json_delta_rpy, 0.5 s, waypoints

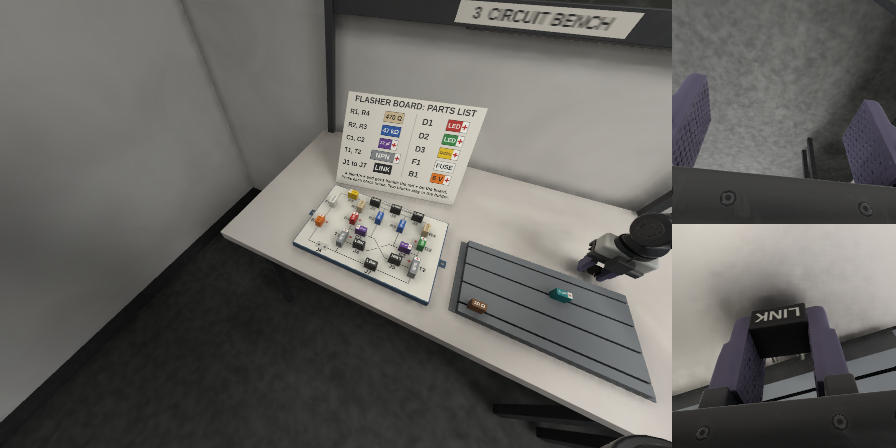R 188 -766 9, 0 -1 -100, -92 -40 1, 32. L 526 452 263, 0 0 -100, 64 -77 0, 94. Base. Head -25 52. Camera 228 -32 552, 56 -26 -79, -42 -91 0

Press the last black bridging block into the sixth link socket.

{"right": {"position": {"x": 1.1, "y": -2.0, "z": 15.4}, "grip": 0.00}, "left": {"position": {"x": -0.1, "y": 0.0, "z": 0.2}}, "base": {"forward": 0.1, "left": 0.0, "turn_left": 0.0}}
